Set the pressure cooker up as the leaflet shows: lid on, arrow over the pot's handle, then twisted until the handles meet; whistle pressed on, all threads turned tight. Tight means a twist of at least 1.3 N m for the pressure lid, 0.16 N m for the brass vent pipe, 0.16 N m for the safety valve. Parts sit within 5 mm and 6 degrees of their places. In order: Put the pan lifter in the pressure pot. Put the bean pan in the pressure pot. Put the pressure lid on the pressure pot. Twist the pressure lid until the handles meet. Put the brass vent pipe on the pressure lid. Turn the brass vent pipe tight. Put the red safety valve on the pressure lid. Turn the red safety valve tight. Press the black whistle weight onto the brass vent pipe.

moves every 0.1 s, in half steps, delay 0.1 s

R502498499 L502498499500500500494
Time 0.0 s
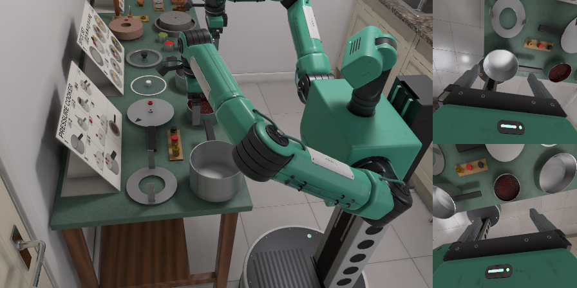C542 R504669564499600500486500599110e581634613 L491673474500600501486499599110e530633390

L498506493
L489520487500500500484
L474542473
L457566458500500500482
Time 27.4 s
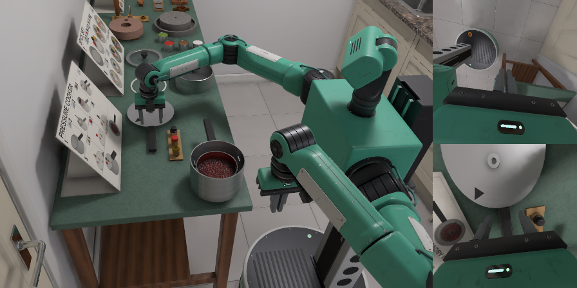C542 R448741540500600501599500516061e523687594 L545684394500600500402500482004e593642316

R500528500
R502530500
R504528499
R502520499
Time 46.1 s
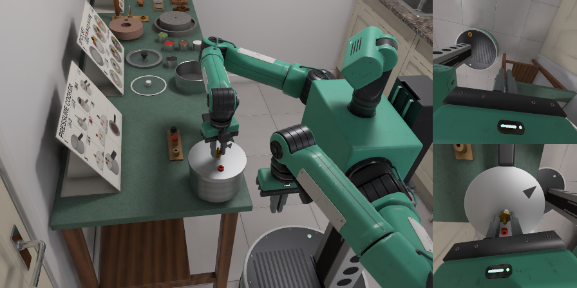C542 R511717475500600500598500518023e506674567 L545684394500600500402500482004e593642316

R501502502502616500500
R501500502502614500500
R501500502502614500500
R501500502502614500500e502480499
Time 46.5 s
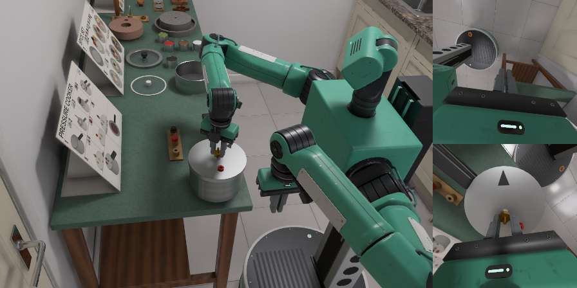C542 R511717475500600500579500438023e507672567 L545684394500600500402500482004e593642316

R501500502502614500500
R501500502502614500500
R501500502502612500500
R501500502502612500500
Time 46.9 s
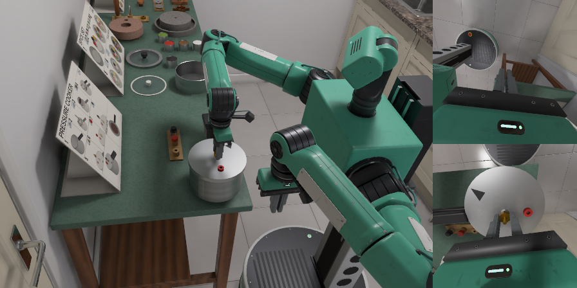C542 R511717475500600499506499400023e508668568 L545684394500600500402500482004e593642316

R501500502502612500500e505474497
R501500502502610500500
R501500502502600500500
R501500502502584500514
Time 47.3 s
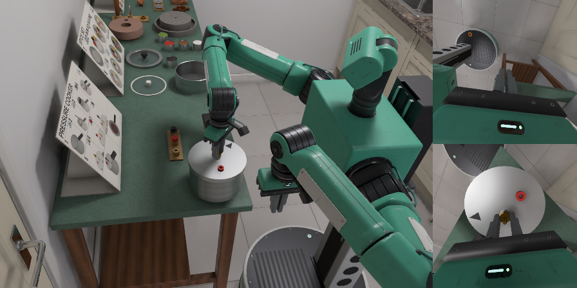C542 R511717475500600499433499426023e509664568 L545684394500600500402500482004e593642316

R502500500502550499500
hold
R502498500502502500500
R501498502500492502500
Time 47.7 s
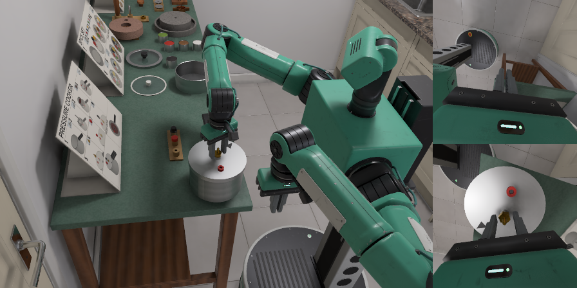C542 R511717475500600500418500442037e509663568 L545684394500600500402500482004e593642316

R501498502500454500500
R501498502500412500500
R502498500498390500500
R502500500498386500500
